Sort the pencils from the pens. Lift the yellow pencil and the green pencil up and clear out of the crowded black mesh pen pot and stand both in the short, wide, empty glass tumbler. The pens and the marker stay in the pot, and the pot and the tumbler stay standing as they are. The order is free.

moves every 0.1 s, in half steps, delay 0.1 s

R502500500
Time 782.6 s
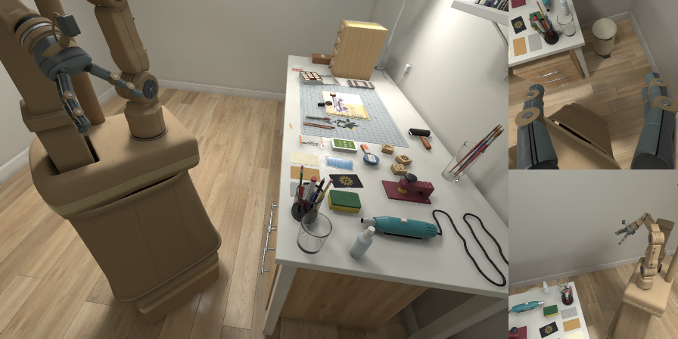C542 R440557351568569475463503407106t500437622i510562623m490562623e421520415

R504496500
R504484500e500484500
R504470500e500466498
R502458500e500458498
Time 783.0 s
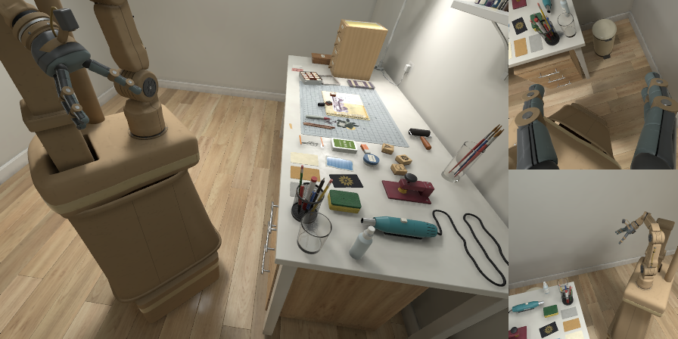C542 R440553351568569475463503407106t500437622i510562623m490562623e421517415

R502448500e498458498
R502450500e498458498
R504456498e500458498
R504458498e500458498
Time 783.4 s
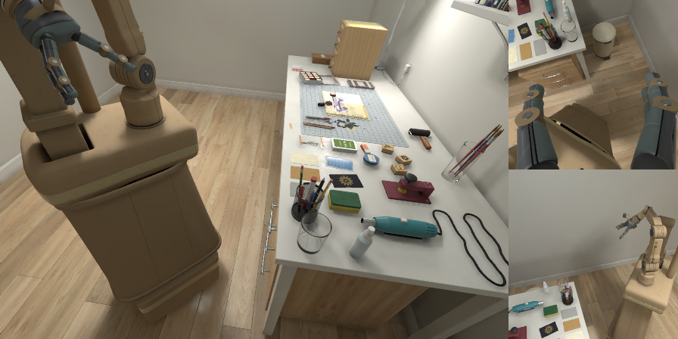C542 R440543351568569475463503407106t500437622i510562623m490562623e421510415

R502460500e500458500
R502460500e500458500
R504460500e500458500
R504464500e500458500
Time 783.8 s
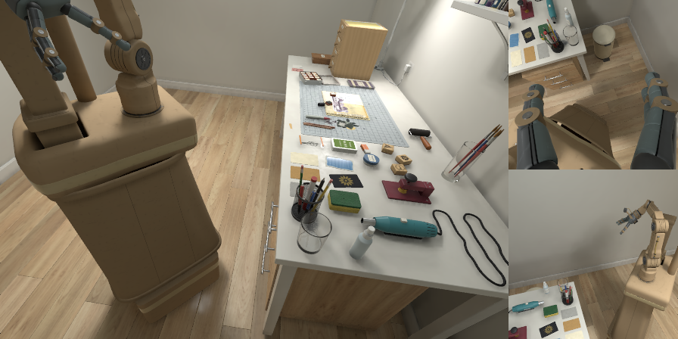C542 R440534351568569475463503407106t500437622i510562623m490562623e421500415

R504474500e500460500
R502488500
hold
hold
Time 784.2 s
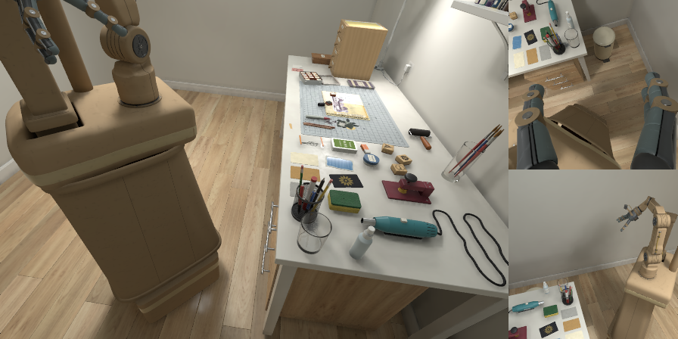C542 R440529351568569475463503407106t500437622i510562623m490562623e421493415

R504498500
hold
R506500499t500502500i500498500m500498500
R518510498506502503500t500508500i500492500m500492500
R532522497511504507500t500512500i500488500m500488500
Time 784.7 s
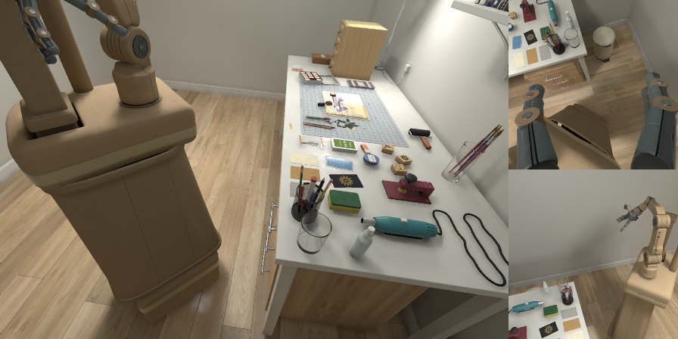C542 R440529351568569475463503407106t500437622i510562623m490562623e421493415

R551534497515506510500t500511500i500489500m500489500
R563542496519508512500t500509499i500490499m500490499
R569546495517510512500t500507499i500489499m500489499
R573548495515510512500t500506500i500489500m500489500
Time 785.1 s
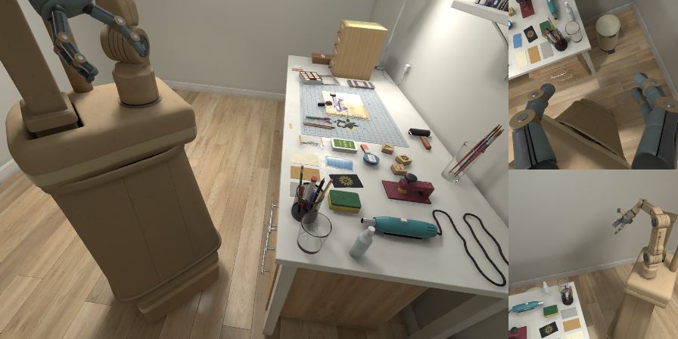C542 R452538350561577482458511410080t500451622i510547623m490547623e423493414

R577546498513510513500t500506500i500488500m500488500
R579546498511510513500t500506500i500488500m500488500
R581548498509510511500t500507500i500488500m500488500
R582548501507510509500t500508500i500488500m500488500
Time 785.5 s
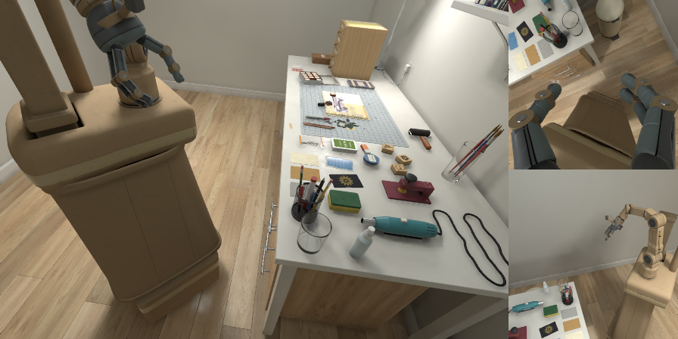C542 R466547350552584485451515414062t500458622i510535623m490535623e425493410

R584548501505510509500t500509500i500495500m500495500
R586548503503510508500t500509500i500495500m500495500
R590548505501510506500t500510500
R592550506501510506500t500502500i500497500m500497500
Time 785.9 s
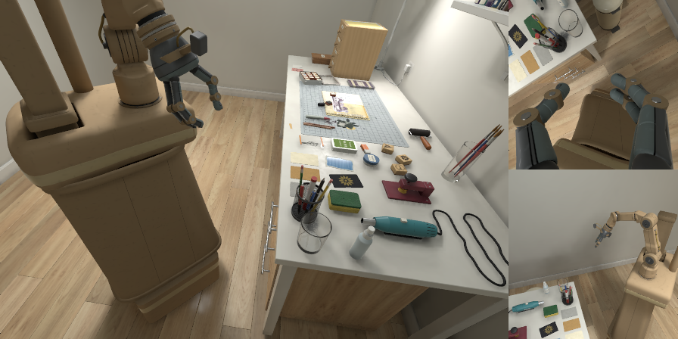C542 R486559350544589485443514419041t500469622i510525623m490525623e436497402

R594550508500510504500t500511498i500489498m500489498
R593550510498510502500t500504500i500499500m500499500
R593550514498510502500t500508498i500496499m500496499
R593548516496508500500t500500501i500504501m500504501
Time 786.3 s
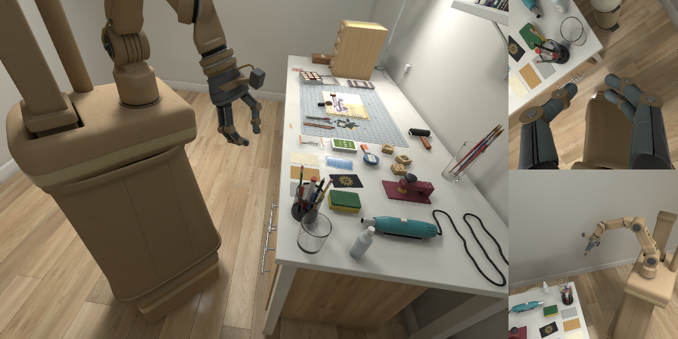C542 R507570352539590481436512424028t500477622i510519623m490519623e450505397

R593548518494508497500
R592550520494508495500t500498501
R592550524495508491500i500502500m500502500
R590550527495506489500
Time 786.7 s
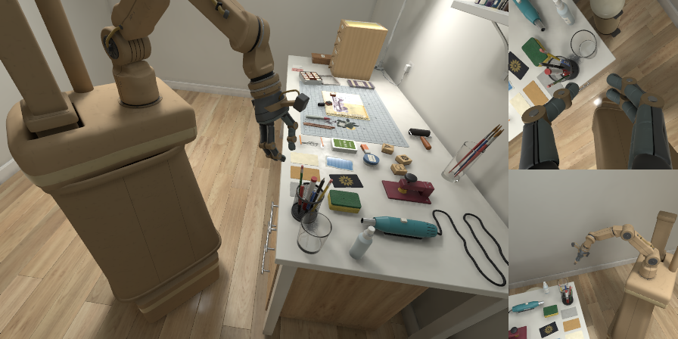C542 R524580355538589477432510427030t500477622i510522623m490522623e460513396

R587552531495504485500
R585552531498504482500
R581554533500502476500
R573556532503500472500
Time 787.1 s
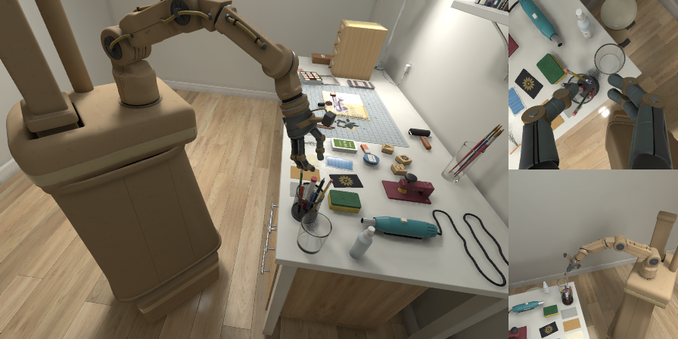C542 R544591362546585473430515430032t500476622i510523623m490523623e471527398

R552544523504498476500
R529528511504498482500
R512512503
R504504500500498496500
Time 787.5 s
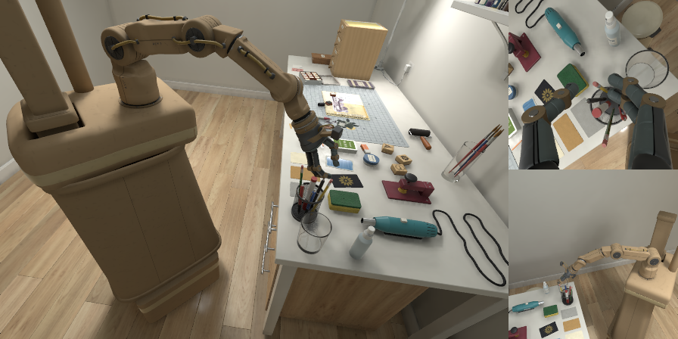C542 R555600367559576475434528430032t500476622i510523623m490523623e476538400

hold
hold
R504520502500502500500t500502500i500498500m500498500
R507540507502502500500t500505500i500495500m500495500
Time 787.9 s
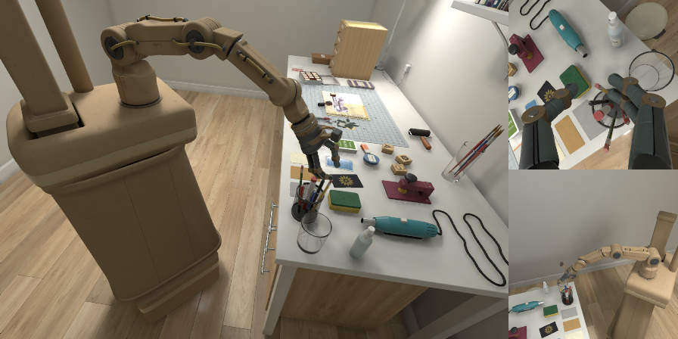C542 R556601367561575476435530430032t500476622i510523623m490523623e476538399

R507546507502502498500t500505500
R504544504t500501500i500499500m500499500
R500534504t500508498i500494499m500494499
R500522504t500502500i500498500m500498500
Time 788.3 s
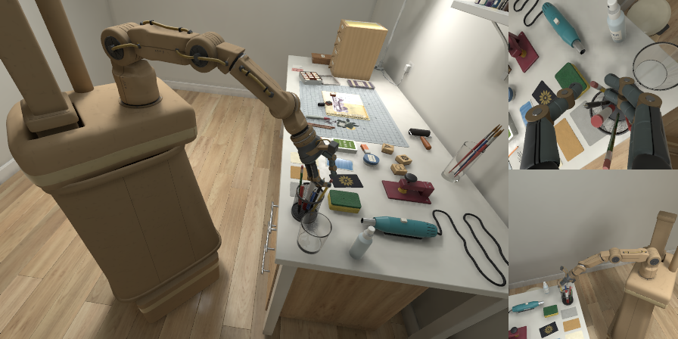C542 R557610368561575476435531431023t500481622i510519623m490519623e477546400

R500512502t500505499i500496499m500496499
Rt500498501i500500501m500500501
Ri500501500
hold
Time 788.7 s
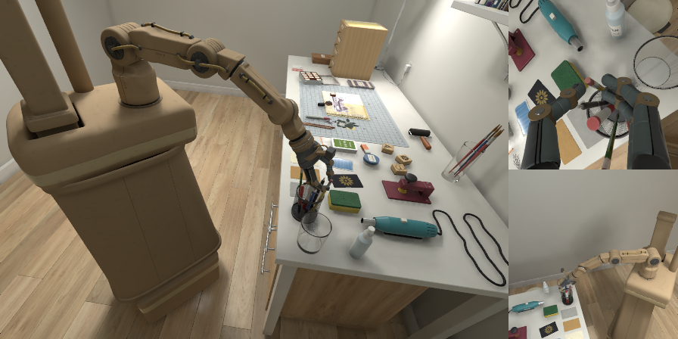C542 R557613368561575476435531431016t500485622i510516623m490515623e477549400

Rm500501500
Rt500503500i500497500m500496499
Rt500505500i500496501m500494500
Rt500505500i500496500
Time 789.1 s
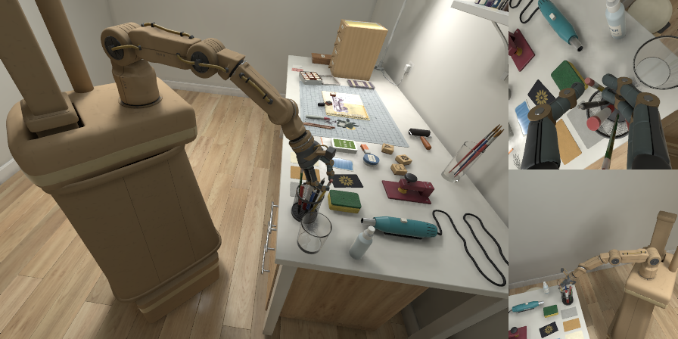C542 R557613368561575476435531431017t500484622i510516623m490515623e477549400

Rt500505500i500495500m500495500
Rt500505500i500494500m500494500
Rt500505500m500494500
Rt500505500i500495500m500494500
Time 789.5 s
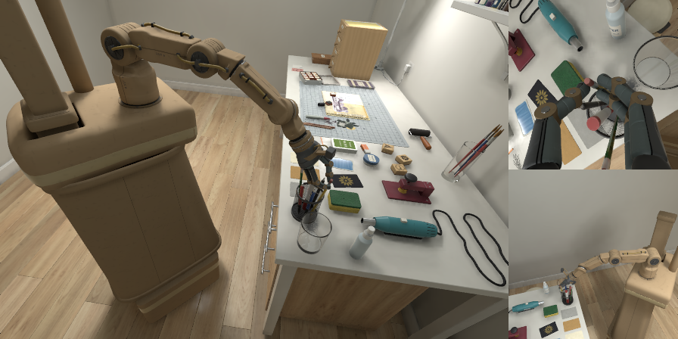C542 R557613368561575476435531431005t500490622i510510623m490508624e477549400

Rt500506500i500494500
Rt500502499i500498499m500497499
Rt500504498i500497498m500496498
Rt500504497i500496497
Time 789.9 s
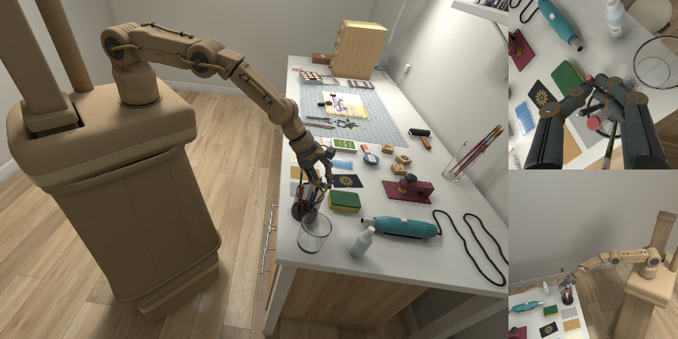C542 R557613368561575476435531431000t500492623i510508624m490505624e477549400

Rt500506498i500494498m500497499
hold
Rm500497499
hold
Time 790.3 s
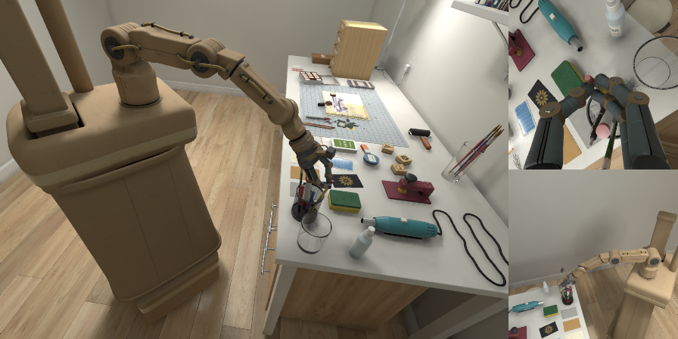C542 R557613368561575476435531431000t500494623i510508624m490503623e477549400

hold
hold
hold
hold
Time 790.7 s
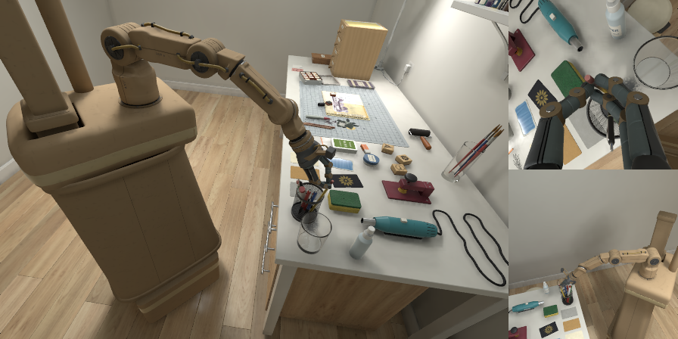C542 R557613368561575476435531431000t500494623i510508624m490502623e477549400

hold
hold
hold
hold
